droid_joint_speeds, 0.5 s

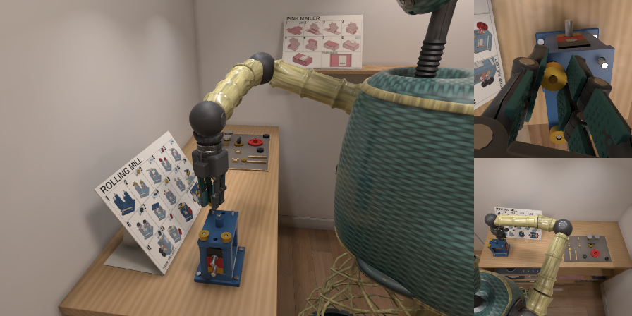R joints 104 -1 87 108 102 83 -166, 458 288 191, 0 0 -100, -100 -8 0, 21. Torso joints 656. Base. Camera 43 771 624, 51 -74 -44, -83 -56 -1

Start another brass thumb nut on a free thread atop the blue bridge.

[-0.03, -0.01, -0.04, 0.00, -0.04, -0.03, 0.01, 0.89, 0.000, 0.000, 0.000, 0.000]
